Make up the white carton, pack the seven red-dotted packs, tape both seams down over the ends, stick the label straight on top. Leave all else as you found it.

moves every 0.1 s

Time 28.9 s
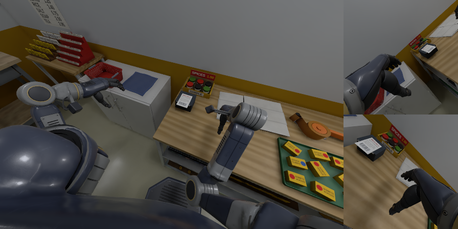C554 R564620327500600499530500596096t515488623i521606624m504606625r487607622l472604602e531623257 L440595346523593530444538426083t515502625i521404625m504404625r487404622l473406607e416620269 E517554

B495432510
B495434510
B495436509
B495439508
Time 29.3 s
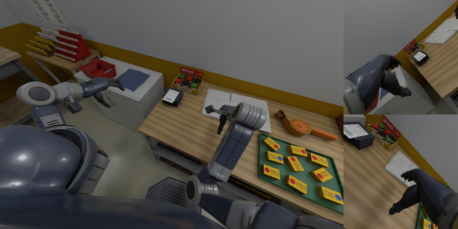C554 R564620327500600499529500596096t515488623i521606624m504606625r487607622l472604602e531623256 L440595346523593530444538426083t515502625i521404625m504404625r487404622l473406607e416620269 E517554

B495443508
B496446508
B496450507
B497454506
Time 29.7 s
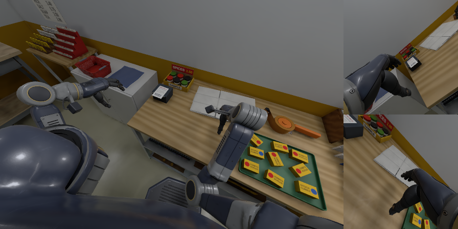C554 R564620327500600500530500596096t515488623i521606624m504606625r487607622l472604602e530623257 L440595346523593530444538426083t515502625i521404625m504404625r487404622l473406607e416620269 E517554

B497459506
B497464506
B497469505
B498474503
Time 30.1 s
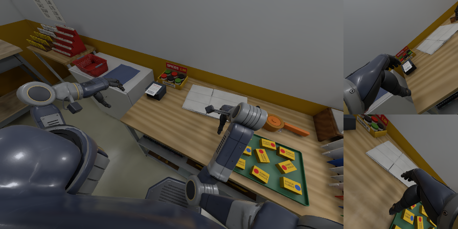C554 R564620327500600499530500596096t515488623i521606624m504606625r487607622l472604602e530623257 L440595346522593530444538426083t515502625i521404625m504404625r487404622l473406607e415620269 E517554

B499480503
B499486502
B499491501
hold
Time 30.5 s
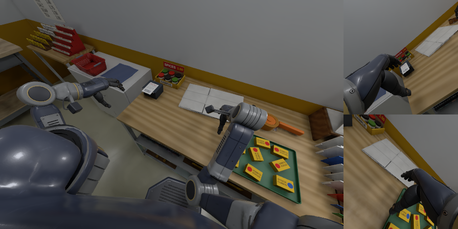C554 R564620327500600499530501596096t515488623i521606624m504606625r487607622l472604602e530623256 L440595346522593530444538426083t515502625i521404625m504404625r487404622l473406607e415620269 E517554

hold
hold
hold
hold
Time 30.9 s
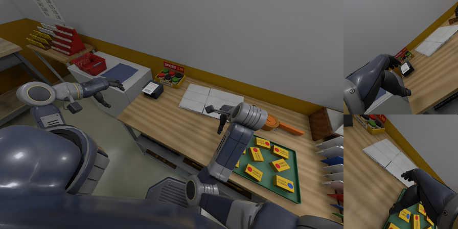C554 R564620327500600499530500596096t515488623i521606624m504606625r487607622l472604602e531623256 L440595346523593530444538426083t515502625i521404625m504404625r487404622l473406607e416620269 E517554

hold
hold
hold
hold
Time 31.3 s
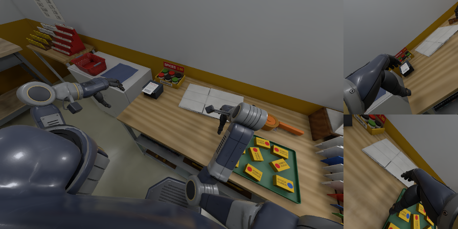C554 R564620327500600499530500596096t515488623i521606624m504606625r487607622l472604602e531623256 L440595346523593530444538426083t515502625i521404625m504404625r487404622l473406607e416620269 E517554

Rt500504501i500496501m500496500r500496500l500497502 L521511514501497494500t500497500i500505500m500504500r500503500l500505502
Rt500512501i500488501m500488500r500488500l500491505 L541523529503494488500t500489500i500513500m500512500r500511500l500513502
R503501500500499500500t500511501i500486501m500488500r500488500 L548527535504494486500t500489500i500513500m500512500r500511500l500512501
R506502502501498499500t500512500i500489500m500488500r500489500l501491504 L547526536504495486500t500490500i500512500m500512500r500511500l500504500
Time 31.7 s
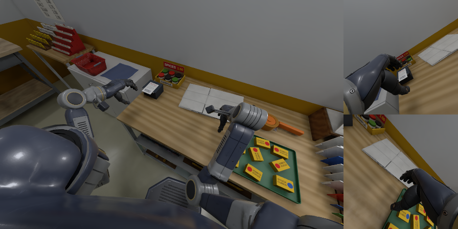C554 R565620328500600500529500596079t515499624i521592626m504594625r488595622l472596607e531623256 L456604359536586535457549424061t515492625i521417625m504416625r488414622l473419609e429627269 E517554

R511504506503494497500t500502500i500501500m500499500 L544525536505496488500t500491500i500505500m500505500r500505500l500502500
R517508510505489495500t500513500i500495500m500496500r500494500l500494502 L539524536506497490500t500497500i500504500m500505500r500505500
R527513517507483493500t500504500i500497500m500496500r500497500l500498501 L535522538506500492500t500497500r500504500e506501505
R535516522508479491500t500504500r500496500l500497501 L532520540507502494500t500501500i500501500m500501500e494497514
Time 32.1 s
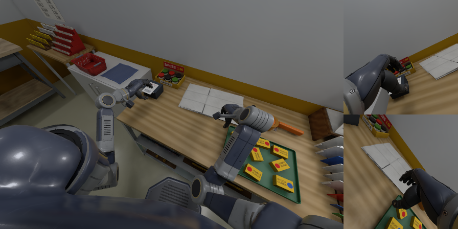C554 R574625335509599509508491599065t515508625i521588626m504589625r488588622l472590609e536625256 L473614376547578542466560428050t515487625i521422625m504422625r488421622l473420610e438630270 E517554

R538518525509477490500t500502500m500499500r500498500 L529519541507502496500t500492499i500504500m500502500
R539519526510476490500t501519498i500491500m500496500 L529518540506502497500t500498500i501500500m500501500
R541519525511476490500t500499500i500498500m500497500 L529516539505503497500t500494500i500503500m500502500
R541519525511476490500m500498500 L529516538504502497500t500502500i500498500m500499500
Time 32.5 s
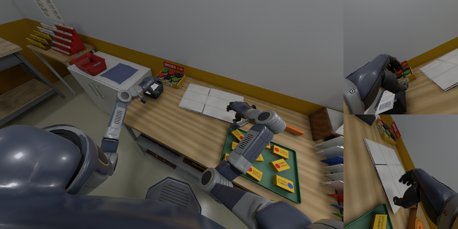C554 R592633347517595527470479593055t515515624i521584626m504585625r488586622l472588610e545625261 L486622394553572545466567434043t515482625i521425625m504423625r488421622l473420610e435627281 E517554

R540519525510476490500e524489526 L530517537502500497500m500499500
R539519524510476490500e528486529 L533519534500499497500
R538519523510477490500t500499500e534484527 L538524531497496496500
R537519522509479490500e539482525 L542528528494492495500
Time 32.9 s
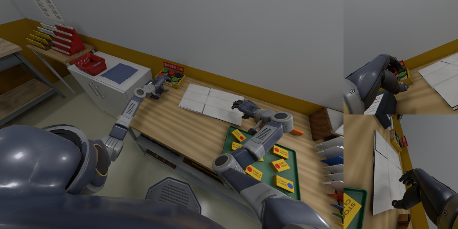C554 R609642359517587546436474572062t515508625i521586626m504585625r488586622l472588610e558620273 L502633409555570545472566431047t515484624i521422625m504422625r488421622l473420610e438622294 E517554

R535518521509480491500e543478523 L545532524491489494500
R532517520509480491500 L545533521490488493500
R526514515507484492500 L538527517491490494500
R518510510505489495500 L528520512493492495500
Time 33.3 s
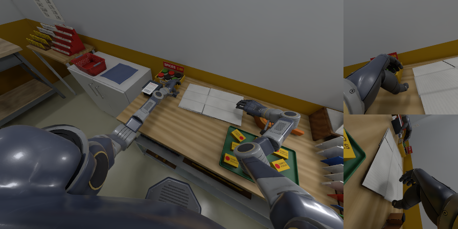C554 R621649367512579560417475550062t515508625i521586626m504585625r488586622l472588610e577610280 L519646418556571543489557419047t515484624i521422625m504422625r488421622l473420610e450618305 E517554

R508505505502494497500 L515510505
L505503499499498500500
hold
L498497499
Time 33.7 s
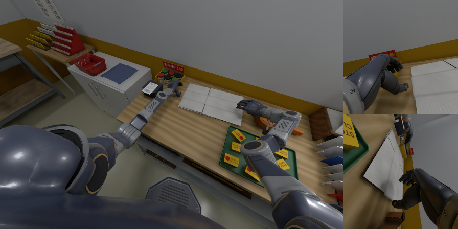C554 R623650369511578561415476547062t515508625i521586626m504585625r488586622l472588610e582607282 L522648419555572543492556417047t515484624i521422625m504422625r488421622l473420610e455617307 E517554

R499499499
hold
hold
R499498498 L499497498
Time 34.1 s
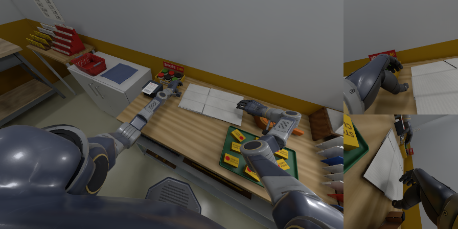C554 R623650369512578561415476547062t515508625i521586626m504585625r488586622l472588610e582607282 L522648419555572543492556417047t515484624i521422625m504422625r488421622l473420610e455617307 E517554

R499498498 L498497498
hold
hold
hold
R499505499501499500500 L500503498
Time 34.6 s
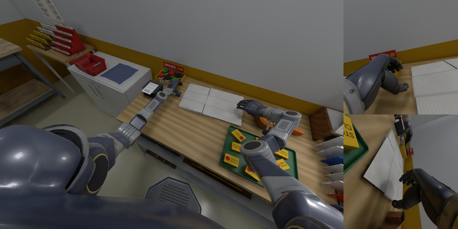C554 R623649368512578561415476547062t515508625i521586626m504585625r488586622l472588610e582607282 L521648419555572543492556417047t515484624i521422625m504422625r488421622l473420610e454617307 E517554

R499510499 L500509498
R500511499 L501513497
R500510500 L500513497
R499510500 L500512497
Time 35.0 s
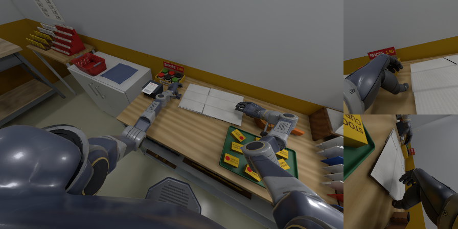C554 R623654369511578562414476546062t515508625i521586626m504585625r488586622l472588610e584606281 L522653419555572543492556417047t515484624i521422625m504422625r488421622l473420610e462619304 E517554

R499510499 L500511497500499500500
R499507499 L500508497
R500504499 L500505497
Lt499502500
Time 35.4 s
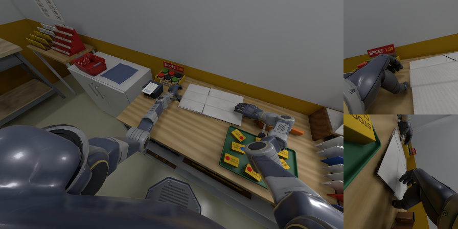C554 R623658369511578562414476546062t515508625i521586626m504585625r488586622l472588610e585606281 L522657418555571544493556417044t516481624i521422625m504422625r488421622l473420610e466619304 E517554

R499500500 L499503499t498504501
Lt498506501
Lt497507501
Lt496508501
Lt496509501
Lt496510501
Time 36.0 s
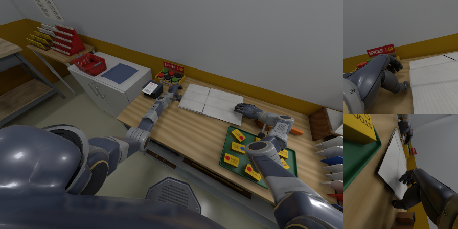C554 R623658369511578562414476546062t515508625i521586626m504585625r488586622l472588610e586606281 L522657419555571543493556417043t516480624i521422625m504422625r488421622l473420610e467619304 E517554

Lt496510500
Lt495511500
R499500500 Lt495511500
Lt495512500
Lt495512500
Lt495513500
hold
R496500500t501500499 L499503497t495514500
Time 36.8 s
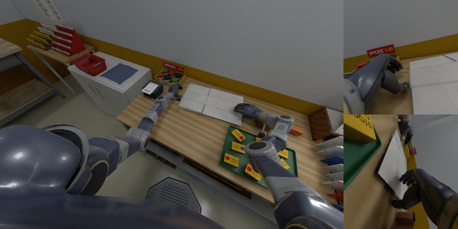C554 R623658369511578562414476546063t515508625i521586626m504585625r488586622l472588610e585606281 L522657419555571544493556417045t516482624i521422625m504422625r488421622l473420610e467619304 E517554

R492500502 L501503496t494514500
R489500504500499500500 L502502495
R489500504 L503502495t496515500
R490500503 L503502495
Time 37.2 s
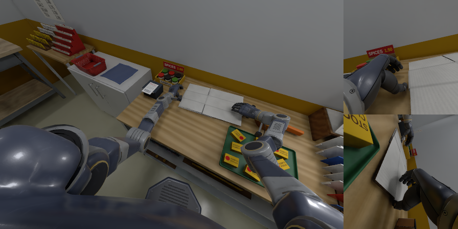C554 R619659371511578562414476545063t514507623i521586626m504585625r488586622l472588610e583607281 L524656418555571544493556417046t512483624i521422625m504422625r488421622l473420610e467619304 E517554

R493500501t502501501 Lt499515500
R496500500 L501503496t500515500
Rt503503501 L501503496t501515500
Lt502515501
Rt503505501 Lt503515501
Rt504505501 Lt504515501
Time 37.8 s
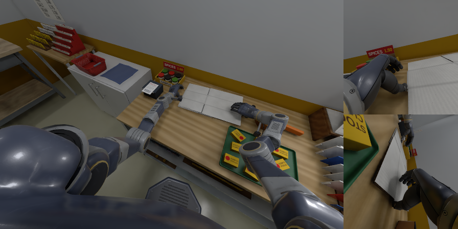C554 R618658371511578562414476545065t514506624i521586626m504585625r488586622l472588610e582607282 L524656418555571544493556417046t511483625i521422625m504422625r488421622l473420610e467619304 E517554

R497501501 Lt505515500
R494501502t504506500
R492501502 Lt506516500
Rt504509500
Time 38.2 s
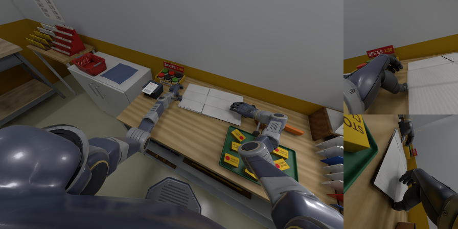C554 R617658372512578562414477546069t513502624i521586626m504585625r488586622l472588610e580608282 L524656418555571544493556417046t512484625i521422625m504422625r488421622l473420610e467619304 E517554

Rt505511500 Lt507516500
Rt505513500
Rt506514500 Lt507516499
R494498501t506515500 Lt508516499
R492493502t506516500
R489488503t505517500 L503502495
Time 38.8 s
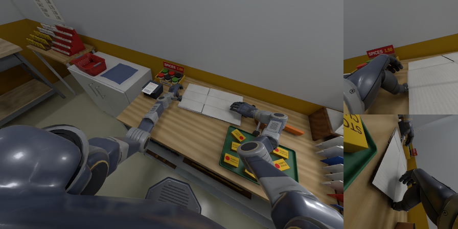C554 R616657372512578561414477546068t516502624i521586626m504585625r488586622l472588610e579608282 L523656418554572544493556417047t513484623i521422625m504422625r488421622l473420610e466619304 E517554

R488485503t504518500 Lt508515501
R488482503t504520500 L503502495t509514501
R488479503t504522500 Lt510513500
R490477502t504524500 L504503494t511513500
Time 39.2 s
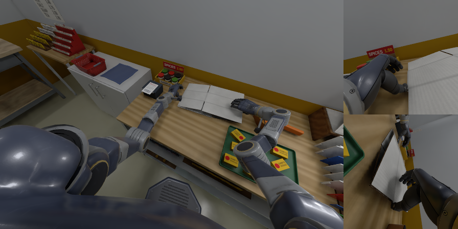C554 R615650373512578561414477546070t516501624i521586626m504585625r488586622l472588610e576609282 L523656418554572544493556417047t512485624i521422625m504422625r488421622l473420610e466619304 E517554

R493475501t504525499 L507502494t512513500
R496472500t504525499 L510502493t512513500
R498471499t504524498e499492508 L514502491
R498469500 L517502489t514512501
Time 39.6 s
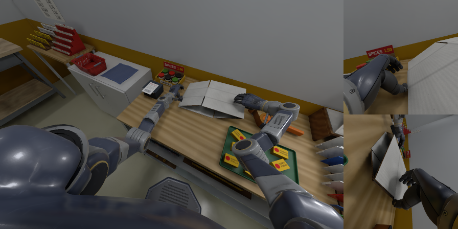C554 R615638372512578562414477546059t515512624i521586626m504585625r488586622l472588610e576607284 L525656418554572544493556417047t512484623i521422625m504422625r488421622l473420610e467619303 E517554

R493468502t504516498 L519501488t514512501
R486468505t504512499 L520501488t514511501
R480470508t504509499 L522502488
R474475510t505507500 L523502487t513510500
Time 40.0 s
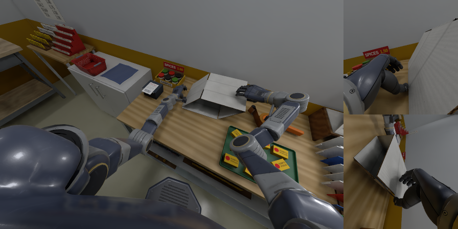C554 R611623374512578562414477546053t514517624i521586626m504585625r488586622l472588610e573605287 L531656415554572544493556417047t515484624i521422625m504422625r488421622l473420610e471620302 E517554

R469480513499500501500t505505500 L524501487
R465488515499500500500t506503500 L521500488
R463496516498501499500t507502501 L515498491
R466502514497502498500t505500500i501497500e478502502 L502493497500500499500t508508500
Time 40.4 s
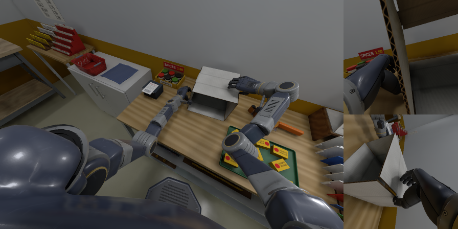C554 R597616381513578561415478547056t517517624i520589625m504585625r488586622l472588610e565604289 L539656412554572543492556417051t521488624i521422625m504422625r488421622l473420610e475620300 E517554

R472505512497502497500t503499500i502495500 L488488504t505506500
R477505510498503497500t501497500i502494500 L478485509t503501500
R480506509498503497500t499496500i502494500 L475484509t494495501
R483507508498502497500t498496500i501494500 L478486508t490492500
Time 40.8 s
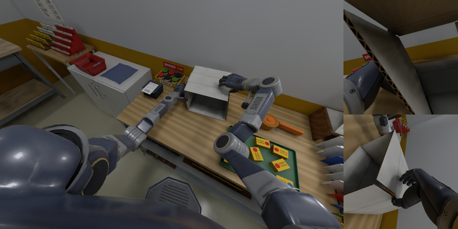C554 R586617385517580558416482550058t519513625i521587625m504585625r488586622l472588610e558605289 L531650415555571544493556417055t524492624i521422625m504422625r488421622l473420610e459618306 E517554

R486508506498502497500t497496500 L480488507t491493500
R488508505498502497500t497496500 L482488506t495495500
R489508506498502497500 L481486506
R485511508497503497500 L475479510
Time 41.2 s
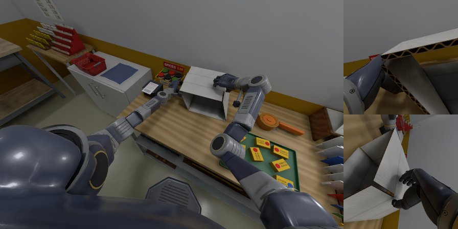C554 R580619388521580556416486553061t516509625i521585625m504585625r488586622l472588610e555606288 L522645418555571544493556417047t515484625i521422625m504422625r488421622l473420610e446611312 E517554

R481514509497504496500t499499500i500496501 L467472514
R482513508497503496500 L468475512
R487510506498502497500 L477481508
R494505503i500498500 L489488503
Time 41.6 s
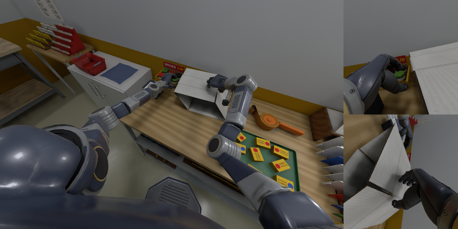C554 R573624392527581551418492557061t515508625i521582626m504585625r488586622l472588610e552606287 L510635423555571544493556417047t515484625i521422625m504422625r488421622l473420610e434600318 E517554

L497495500
R501500498i500501500
hold
Ri500501500
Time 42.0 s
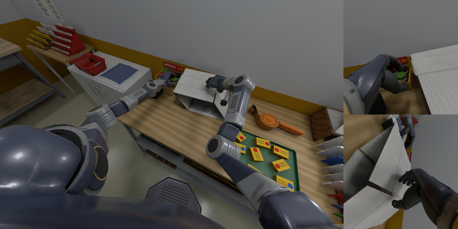C554 R572625392528581551418492557061t515508625i521583626m504585625r488586622l472588610e551606287 L508634424555571543493556417047t515484625i521422625m504422625r488421622l473420610e432599318 E517554

hold
Ri500502500
R501499498
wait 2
Ri501501499
hold
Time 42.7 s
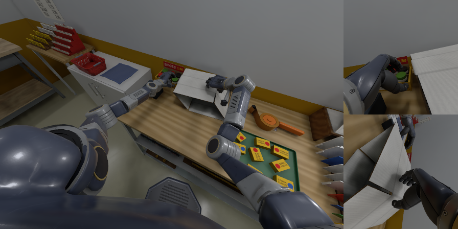C554 R572625392528581551418492557062t515508625i521585625m504585625r488586622l472588610e552606287 L508634424555571543493556417047t515484625i521422625m504422625r488421622l473420610e432599318 E517554

R506496496 L505500496t500507500i500493500m500494500r500494500l500493500
R520487489502498503500i500501500e507496503 L515502492t500508500i500492500m500492500r500492500l500495500
R533481483504496505500e514495505 L525504489500502499500r500494500l500496500
R538481481504495505500 L530505490500506498500l500498500
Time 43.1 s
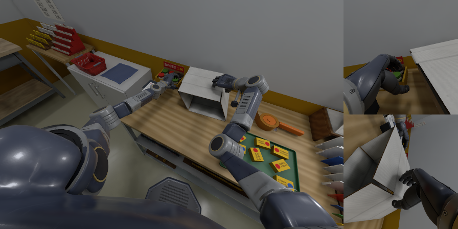C554 R582619387522580555416486553063t515508625i521587625m504585625r488586622l472588610e555606287 L516636421557571542491556417062t515491625i521415625m504415625r487414622l473414610e435600318 E517554

R536486482504495505500 L530505493500510497500
R531491485503497505500i500499501 L526506495499513496500
R526493487502498505500 L523507496498515495500
R522494490502501507500 L522504496499514495500
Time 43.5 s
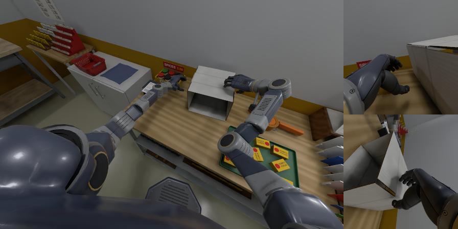C554 R594615381513579560416477549063t515508625i521586626m504585625r488586622l472588610e562604288 L528639419568568527478555419062t515492625i521415625m504414625r487414622l473412610e449608316 E517554

R520495493501506511500 L520502495500511495500
R516497496500510515500 L515499495500507497500
R511497500499513518500 L511498495
R508498502499515520500e495496503 L508498495
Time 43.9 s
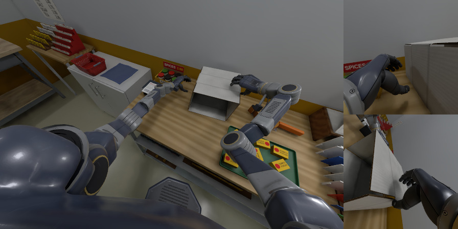C554 R600614381503581558433458561063t515508625i521586626m504585625r488586622l472588610e565603289 L535640417573565521473556421062t515492625i521415625m504414625r487414622l473412610e457606318 E517554

R507498503499516520500 L507498495
R508498502498516519500 L506498495
R508498502498516519500 L507499495
R508498502499516520500 L508499495
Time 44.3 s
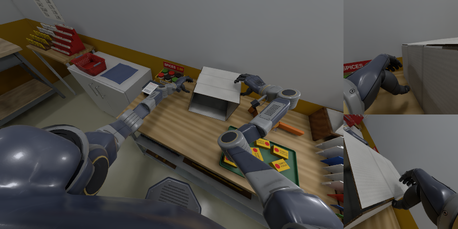C554 R604614382492582557466444575063t515508625i521586626m504585625r488586622l472588610e562603290 L538640416573565521473556421062t515492625i521415625m504414625r487414622l473412610e458607318 E517554

R508499502499515520500 L508499495
R508500501499515519500 L506499495
R508501500499516519500t500501500 L505498496
R508502499499516520500 L504498496
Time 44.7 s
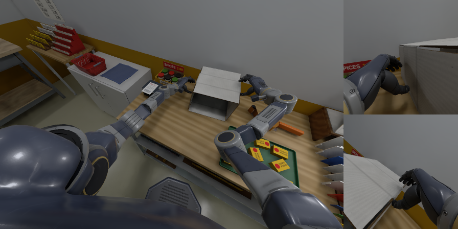C554 R607614383481578559503440580063t515508625i521586626m504585625r488586622l472588610e558603289 L541640414573565521473556421062t515492625i521415625m504414625r487414622l473412610e459607317 E517554

R509503498499515520500e490496503 L504499496
R509505498498515519500 L504499497
R508504498498516519500 L504498497
R508504497499516520500 L503498497
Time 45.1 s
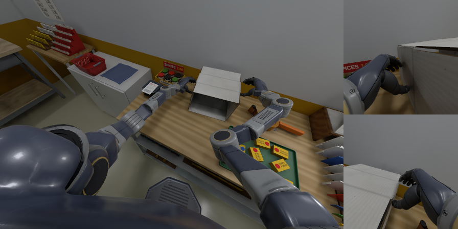C554 R611616383472573563540449576062t515508625i521586626m504585625r488586622l472588610e553602290 L543640414573565521473556421062t515492625i521415625m504414625r487414622l473412610e460608317 E517554

R509505497499515520500 L503499496
R507512498501512515500 L503498497
R504521499503509510500t501500500 L503498497
R501534499506503503500e502511492 L503499497
